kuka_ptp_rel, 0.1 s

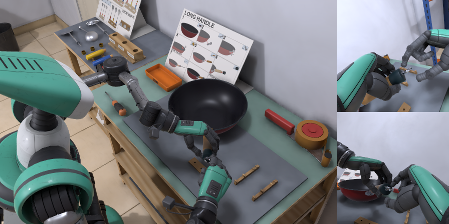R joints 20 33 21 117 106 -58 -20, 531 -223 162, 29 83 -49, 67 19 72, 18, tips 15 24 124, 15 70 126, 7 44 74, -10 40 66, -22 39 60. L joints 105 18 -83 107 32 -61 86, 555 -175 149, 27 -45 -85, -86 29 -42, 22, tips 15 -28 124, 21 -65 125, 5 -64 125, -12 -64 122, -27 -63 109. Torso joints 108. Base. Camera 262 -768 952, 21 70 -68, 93 -36 -8

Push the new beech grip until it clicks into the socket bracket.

R: PTP_REL {A1 -0.03, A2 -0.30, A3 -0.25, A4 -0.42, A5 -0.01, A6 -0.04, A7 -0.67}
R: GRIP(17.8)
L: GRIP(7.1)
